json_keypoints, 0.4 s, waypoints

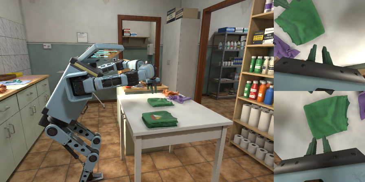R 648 -63 948, 15 0 -99, 99 0 15, 20. L 648 73 950, 15 0 -99, -76 65 -12, 20. Base. Camera 203 -1311 1291, 22 94 -25, 97 -22 1
{"right": {"points": [629.7, -63.1, 1066.8, 628.1, -62.6, 945.2, 667.6, -62.4, 951.2]}, "left": {"points": [630.4, 73.7, 1069.1, 633.1, 86.0, 948.1, 663.2, 60.3, 952.7]}, "base": [0.0, 0.0, 0.000]}

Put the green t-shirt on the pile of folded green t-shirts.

{"right": {"points": [632.1, -64.2, 1065.4, 630.2, -63.6, 943.8, 669.7, -63.4, 949.7]}, "left": {"points": [632.9, 72.7, 1068.4, 635.4, 85.2, 947.4, 665.5, 59.5, 951.9]}, "base": [-17.4, 3.9, 0.000]}
